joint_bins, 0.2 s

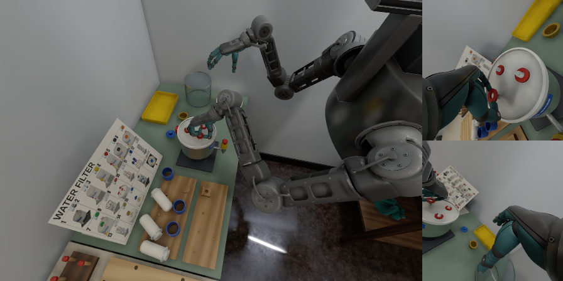R joints 20 17 5 131 33 -98 -3, 509 -244 1114, 24 9 -97, 91 33 25, 96, tips 15 -12 123, 21 106 124, 4 106 125, -13 107 122. L joints 39 8 -49 99 -6 -106 33, 549 60 971, -1 38 -93, -100 2 1, 16, tips 16 -24 107, 18 -67 108, 7 -43 68, -10 -41 60. Torso joints 393. Base. Camera 434 517 1638, 8 -56 -82, -98 -19 3

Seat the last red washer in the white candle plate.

128 128 128 128 128 128 128 255 128 128 128 128 128 128 128 128 128 128 128 128 126 129 127 126 127 132 130 36 128 128 128 128 128 128 128 128 128 128 128 128 128 128 128 128
